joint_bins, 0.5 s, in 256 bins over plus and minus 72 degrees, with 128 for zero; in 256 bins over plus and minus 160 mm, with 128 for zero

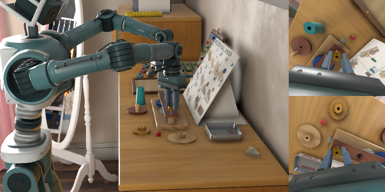R joints 106 16 -106 75 -73 83 -159, 528 -63 1117, 1 -1 -100, -57 82 -2, 29. L joints 115 37 -119 83 -69 79 156, 529 228 1118, 0 1 -100, 90 44 0, 29. Torso joints 501. Base. Camera 333 -1755 1660, 5 96 -28, 100 -6 -1

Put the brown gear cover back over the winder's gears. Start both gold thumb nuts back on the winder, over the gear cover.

126 128 127 129 127 126 129 0 126 128 127 129 127 126 129 2 128 128 128 128
